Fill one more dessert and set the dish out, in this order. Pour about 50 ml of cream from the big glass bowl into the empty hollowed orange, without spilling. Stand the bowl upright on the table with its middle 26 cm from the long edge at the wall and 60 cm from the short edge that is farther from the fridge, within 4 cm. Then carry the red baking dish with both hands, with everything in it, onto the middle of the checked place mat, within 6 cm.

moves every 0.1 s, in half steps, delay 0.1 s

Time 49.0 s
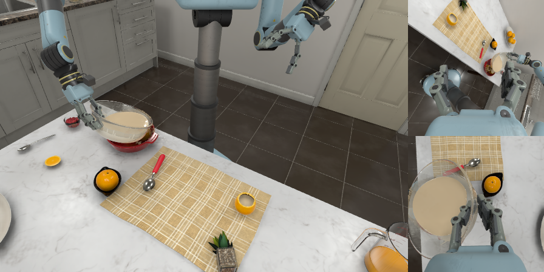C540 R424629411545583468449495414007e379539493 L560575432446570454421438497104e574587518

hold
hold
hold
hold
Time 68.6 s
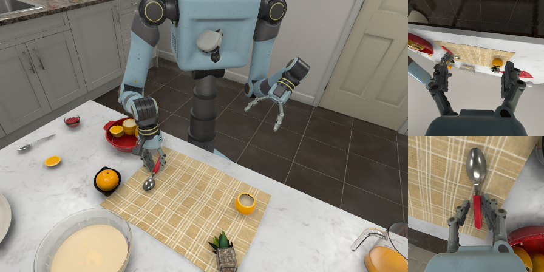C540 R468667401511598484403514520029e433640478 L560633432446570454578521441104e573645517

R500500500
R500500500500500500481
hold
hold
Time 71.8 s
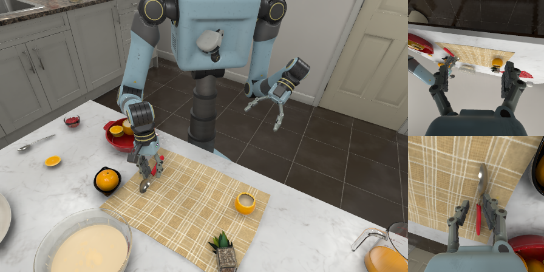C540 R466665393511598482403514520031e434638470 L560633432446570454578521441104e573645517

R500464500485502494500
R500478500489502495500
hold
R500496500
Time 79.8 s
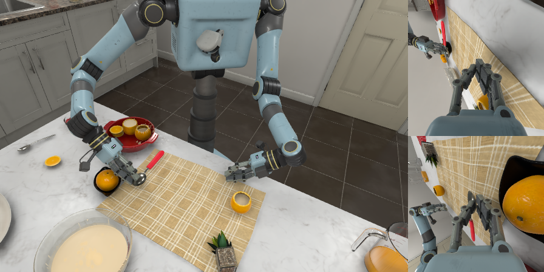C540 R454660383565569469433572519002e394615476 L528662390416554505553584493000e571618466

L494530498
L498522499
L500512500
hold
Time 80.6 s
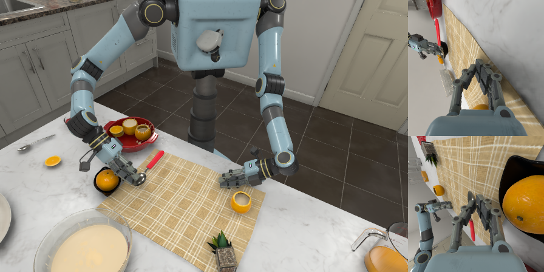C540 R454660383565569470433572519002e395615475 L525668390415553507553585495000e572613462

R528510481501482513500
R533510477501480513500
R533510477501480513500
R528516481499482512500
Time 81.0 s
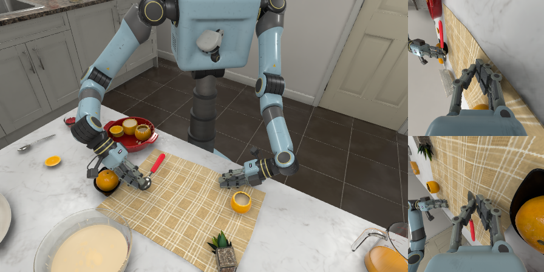C540 R459662379563574477426566511002e405622469 L525668390415553507553585496000e572613462

R521522488500486510500
R509524494
R502518497
hold
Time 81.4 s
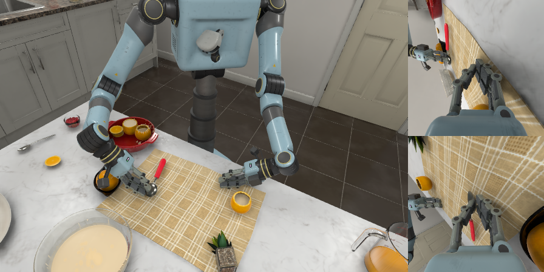C540 R464666376560578484421561504002e415627463 L525668390415553507553585496000e572613462

R500502500500500500510
R499496502500500500508
R499494502
R497490500
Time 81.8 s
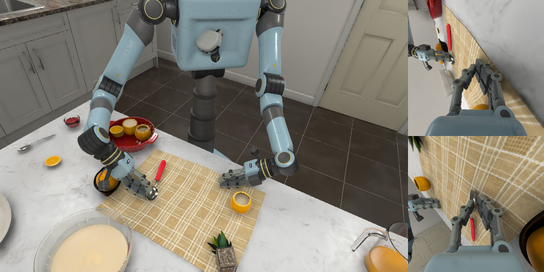C540 R464667376560578484421561504013e416627463 L525668390415553507553585496000e572613462

R497490500500500500512
R493486503
R489484505
R487476505
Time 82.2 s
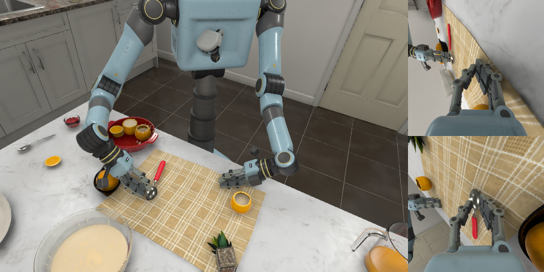C540 R463665376560578483421561504022e414626463 L525668390415553507553585496000e572613462

R485468504
R490456503
R494452501
R499466502
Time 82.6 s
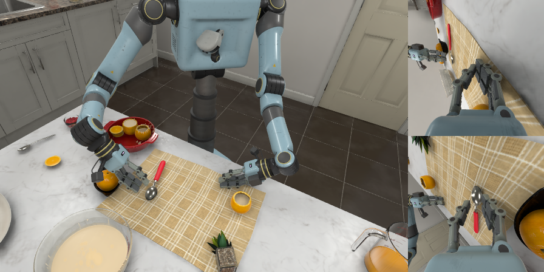C540 R460659377560578483421561504026e410623463 L525668390415553507553585496000e572613462

hold
hold
hold
hold
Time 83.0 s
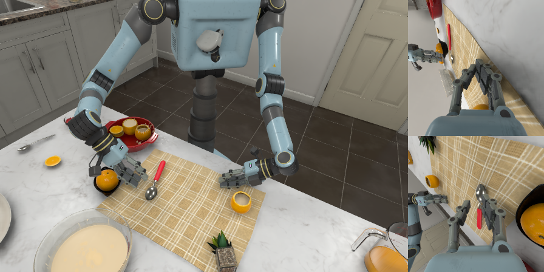C540 R460655377560578483421561504026e408621462 L525668390415553507553585496000e572613462

R499494504497494500508 L502494501
R496490512494488498500 L502486504500500500500
R494484523490480498500 L502476514501504506500
R491482530485472497500 L500470524503508510500
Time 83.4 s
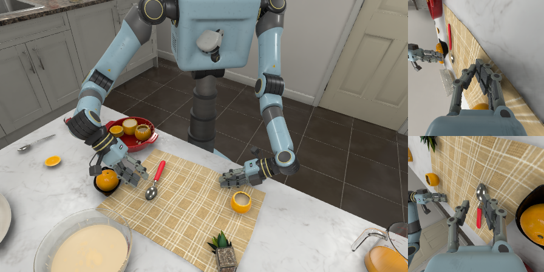C540 R460654378561578484421562500034e407621462 L525667390416553507553585496000e571615463

R490480535482466497500 L501474533504512515500
R488480538481464496500 L502480538506516519510
R488482538482464495500 L503488544507516522509
R488486538482464495500 L506492543505516521516
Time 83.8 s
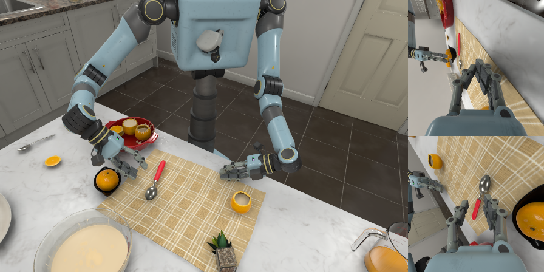C540 R458650384565575489425562476034e400616466 L526662396412545514545589494000e572617465

R488488538483462496500 L509496543505516521500
R485490538482462497500 L513494541504514522514
R483492537481464496500 L514492539504514522500
R483496537481464496500 L513492536504512522510
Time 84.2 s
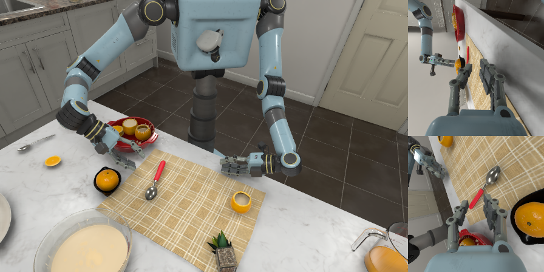C540 R455648392569572498437559450034e394611468 L527661404408531525530595494022e575617465

R483498537483464496500 L509490529502510518500
R482500536483464496500 L509494521501508513500
R480502535482464497500
R479504537481462496500 L502498504500502503500
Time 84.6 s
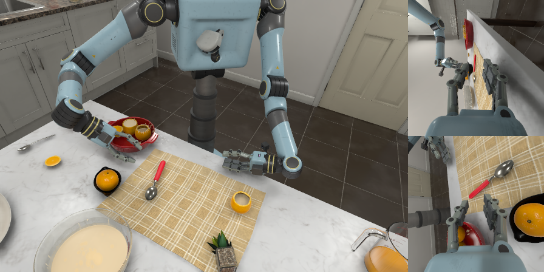C540 R452647399571570507453554430034e389606471 L529659410407519532517598494032e577616465

R479506537481462496500
R477506535483464496500
R477508535482464497500
R476510534482464497500
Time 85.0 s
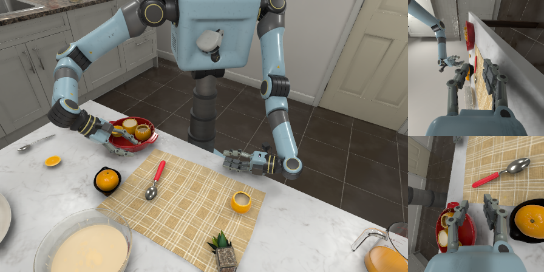C540 R448648406570570516475545414034e386602473 L530659411407517533516599494032e578615464

R475512536482464497500
R473512535482464497500
R474512533482464497500
R476510530483466496500
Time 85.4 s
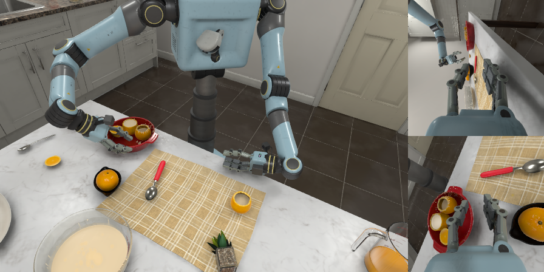C540 R443651413566571525499534406034e384598474 L530659410407517533516598494032e578615464

R482510526488474496500
R487506518491482499500
R493502510
hold
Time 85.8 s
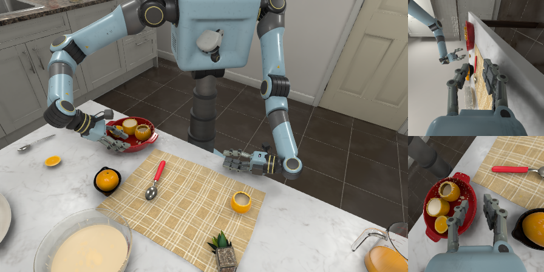C540 R439653418563572530518525405034e382596475 L530659410407517533516598494032e578615464

hold
hold
R503512502
R504526505500498500497
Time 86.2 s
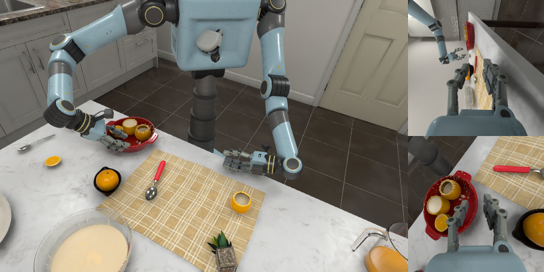C540 R438653418562572531519524405034e382595475 L530659410407517533516598494032e578615464

R506540509
R508544510500500500494
R508538510
R504528508
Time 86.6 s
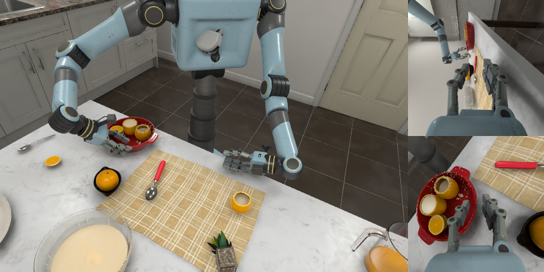C540 R439660420562572531520524405028e385602477 L530659410407517533516598494032e577615464

hold
hold
hold
R502500501500500500496
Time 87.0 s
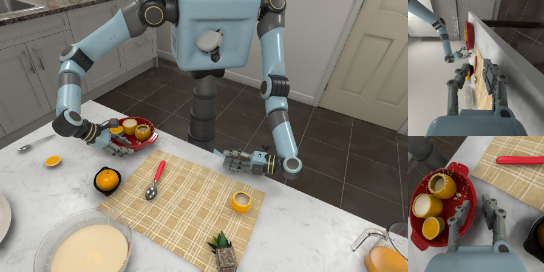C540 R440663421562572531519524405028e387605478 L530659410407517533516598494032e578615464

hold
R500500500500500500472
hold
hold
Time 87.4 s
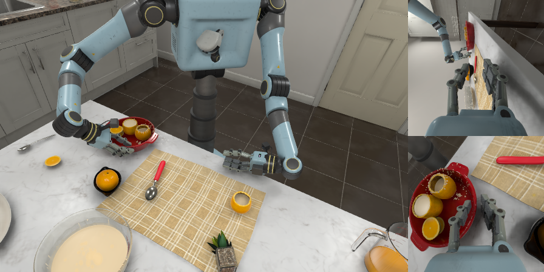C540 R440663421562572531519524405018e387605478 L530659410407517533516598494032e578615464

hold
hold
hold
R502500501
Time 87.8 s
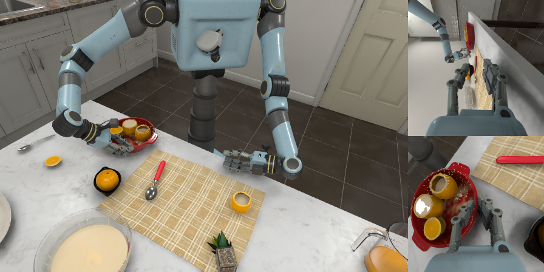C540 R440663421562572531519525405007e387605478 L530659411407517533516598494032e578615464

R507498505
R510498510
R517498514
R520498517495498497500
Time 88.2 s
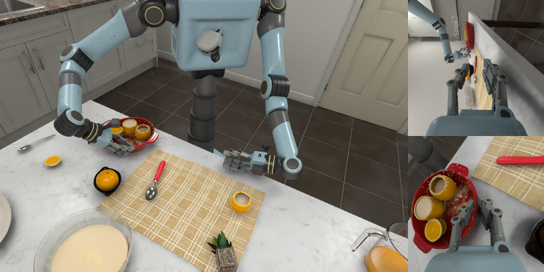C540 R441663421561572531518526405006e386605478 L530659410407517533516598494032e578615464

R526496518494498498500
R529494521
R532492520497500500500
R535492517497500500500
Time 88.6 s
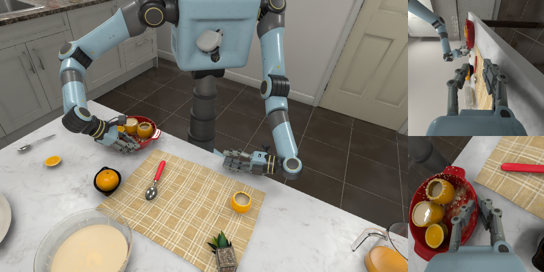C540 R446663425561573530520523405006e385604480 L529659410407517533516598494032e577615464

R535492513497502500500
R532490510
R528490505498504499500
R522492503
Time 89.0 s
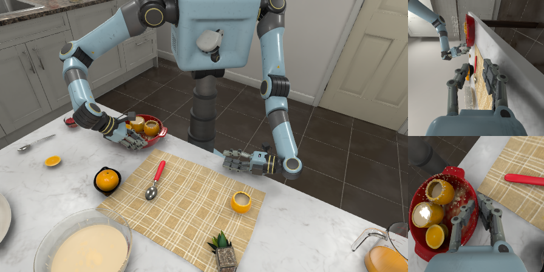C540 R452662428561574528519521404006e385604482 L530659410407517533516598494032e577615464

R518496503500502500500
R512496501
R507496500
R502496501500502500500
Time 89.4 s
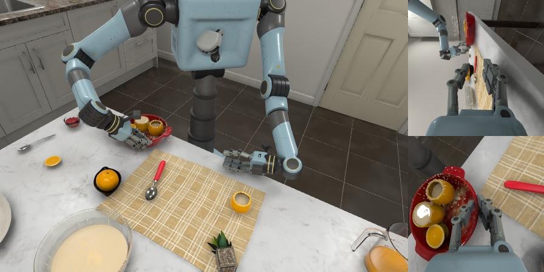C540 R456661428561574527519520404006e386606483 L530659410407517533516598494032e578615464

hold
hold
hold
hold
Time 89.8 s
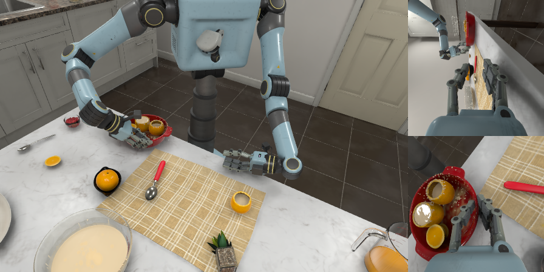C540 R456661428561574526518519404006e386606483 L530659410407517533516598494032e578615464

hold
hold
hold
hold
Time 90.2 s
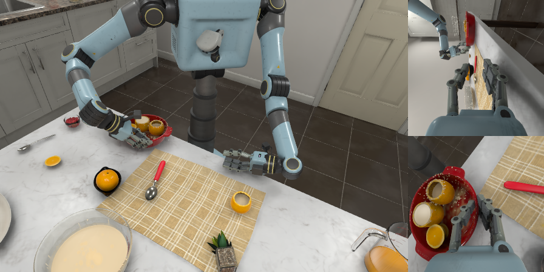C540 R456661428561574527518519404006e386606483 L530659410407517533516598494032e578615464

R504496501500502500500
R506496502500504500500
R510496502500508500500
R513496502500510500500
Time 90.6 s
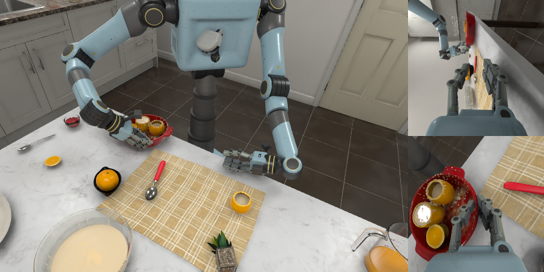C540 R457661428561575526518519403006e386606483 L530659410407517533516598494032e578615464

R520496499500510500500
R525496496500508500500
R529496491498508499500
R528496488498508499500
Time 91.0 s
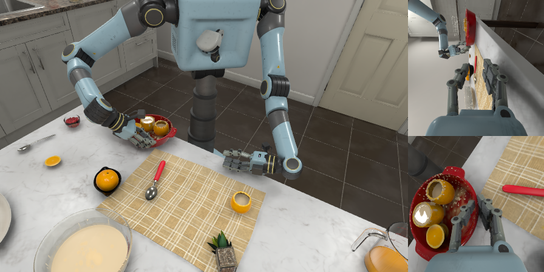C540 R460661428563575522512519402006e386607484 L530659410407517533516598494032e578615464

R529496486501508498500
R530496485501506498500
R532496483501506498500
R530496482
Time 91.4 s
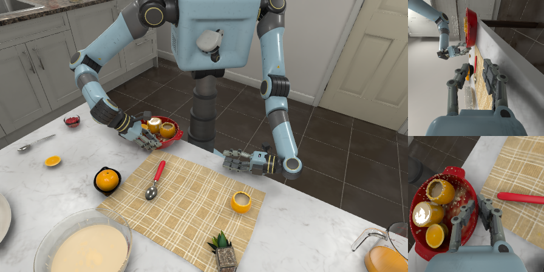C540 R466661426564575519507518402006e392614484 L530659410407517533516598494032e578615464

R529498484501504498500
R529496484500504497500
R525496486500504497500
R520496489501504498500 L500498503
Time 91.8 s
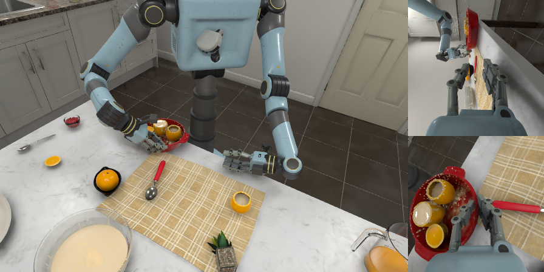C540 R472661422564575517505518402006e399622482 L530659410407517533516598494032e577615464

R516498492501504498500
R512496494
hold
hold
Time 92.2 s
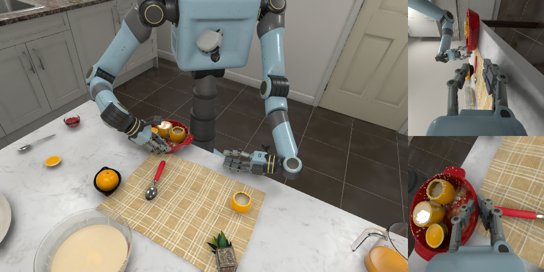C540 R475661420565575516503518402006e404626481 L530659411407517533516598494032e577616464

R500498500
hold
hold
hold
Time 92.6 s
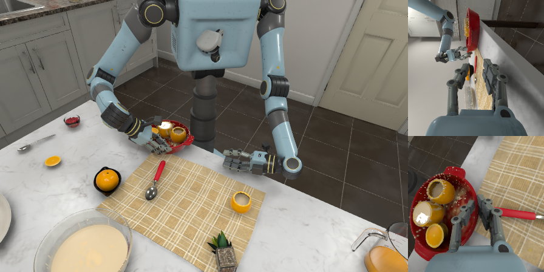C540 R475661420565575516503518402006e404626481 L530659411407517533516598494032e577616464

hold
hold
hold
hold
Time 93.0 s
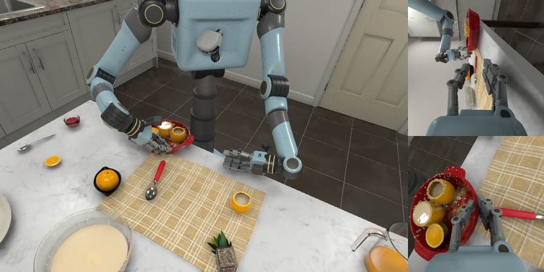C540 R475661420565575516503518402006e404626481 L530659411407517533516598494032e577616464

hold
hold
hold
hold
